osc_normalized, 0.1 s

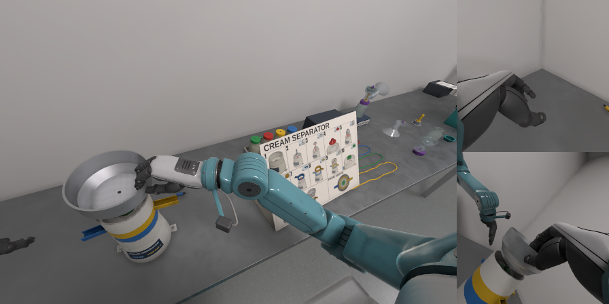R 417 38 284, 37 64 -67, 34 58 74, 1, tips 16 40 124, 21 57 125, 4 55 124. L 473 354 173, 58 -20 -79, -33 -94 0, 24, tips 15 -19 124, 16 -74 125, 6 -43 74. Base. Head -23 43. Camera 133 -31 606, 68 -28 -68, -38 -92 0

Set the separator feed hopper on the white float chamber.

[-0.002, 0.007, 0.001, 0.000, 0.000, 0.000, 1.00, 0.000, 0.000, 0.000, 0.000, 0.000, 0.000, 0.000, 0.000, 0.000, 0.000, 0.000, 0.000, 0.000, 0.000, 0.000, 0.48, 0.000, 0.000, 0.000, 0.000, 0.000, 0.000, 0.000, 0.000, 0.000, 0.000, 0.000, 0.000, 0.000, 0.000]
